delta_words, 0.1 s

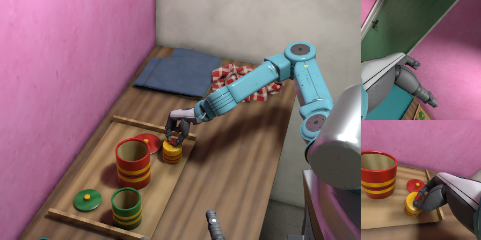R -7 1020 1076, -27 93 -23, -68 -2 73, 4, tips 17 34 124, 17 61 125, 7 45 63. L 7 626 454, -47 5 88, 88 -3 47, 96, tips 15 12 123, 21 -106 124, 4 -106 125. Base. Camera 1906, 1 66 75, 100 -1 0

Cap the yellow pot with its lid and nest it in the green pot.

R up 13 tipaway 0 close 4t500512496i501489497m500500500 L up 1 B500500500
